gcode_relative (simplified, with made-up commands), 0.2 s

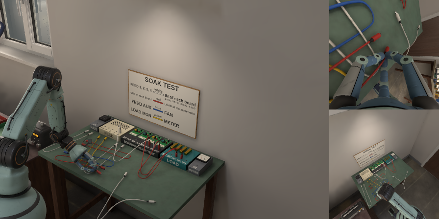R 362 -66 27, 18 -76 -62, -78 -50 39, 2, tips 0 -8 146, 9 6 147, -8 4 147. Base. Camera -660 -1202 1131, 74 50 -45, 58 -82 3

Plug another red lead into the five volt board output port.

G91 G1 X0.1 Y0.0 Z1.6 A0.0 B0.0 C0.0 S0.0
